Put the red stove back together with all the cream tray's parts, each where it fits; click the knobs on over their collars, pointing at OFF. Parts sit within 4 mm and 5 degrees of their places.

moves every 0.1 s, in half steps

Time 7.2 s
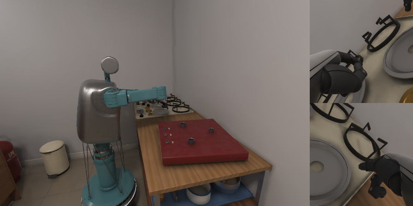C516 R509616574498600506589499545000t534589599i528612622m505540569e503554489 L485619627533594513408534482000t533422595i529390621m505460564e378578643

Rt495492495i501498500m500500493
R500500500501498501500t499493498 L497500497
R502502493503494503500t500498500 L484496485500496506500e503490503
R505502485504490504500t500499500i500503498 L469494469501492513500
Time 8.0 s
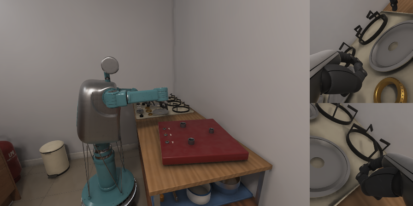C516 R510616571494599510585500552000t532578595i528606624m505540564e505555482 L472618615516598515406520473000t533422595i529390621m505460564e380578643

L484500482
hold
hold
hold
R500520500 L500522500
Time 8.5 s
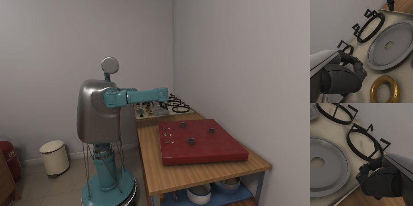C516 R510616571494599510585500552000t532578595i528606624m505540564e505555481 L471618614514598515406518472000t533422595i529390621m505460564e381578643

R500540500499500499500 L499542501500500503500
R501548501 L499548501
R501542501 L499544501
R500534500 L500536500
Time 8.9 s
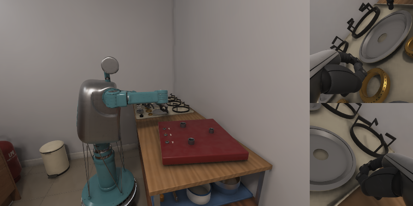C516 R510625571494599509585500552000t532578595i528606624m505540564e504560483 L471627614513598514405516472000t533422595i529390621m505460564e381582642

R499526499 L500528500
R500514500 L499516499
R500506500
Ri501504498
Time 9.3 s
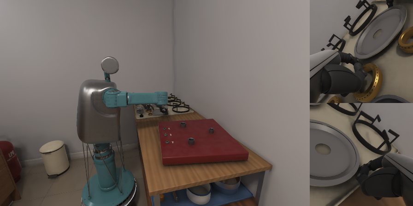C516 R510629571494599509585500552000t532578595i528606624m505540564e504562483 L471631614513598515405517472000t533422595i529390621m505460564e380583641

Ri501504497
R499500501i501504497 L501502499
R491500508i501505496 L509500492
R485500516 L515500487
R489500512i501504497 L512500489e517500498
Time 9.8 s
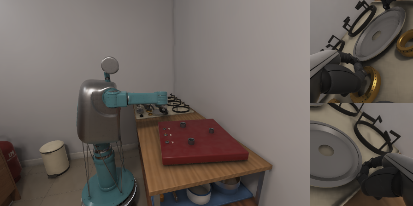C516 R509629572494599509585500552000t532578595i528610622m505540564e503562485 L472631612513598515406516472000t533422595i528391622m505460564e382585641

R494494505i501501499 L506494495
R497470503i502499500 L503472497500502500500i502497499
R499442501 L503442497i503496499
R501416499i503498500 L506414495i503496498
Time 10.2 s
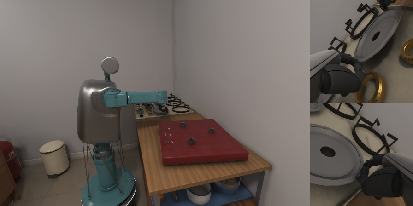C516 R509623573494599509586500551000t532578595i527612620m505540564e504559484 L473625612513598515406516472000t533422595i527392622m505460564e384582642

R503404495 L509404492i503496498
R505416493i504498501 L512416487i504496498
R506440492i504498501 L512440487
R503468497i504497501 L510468491
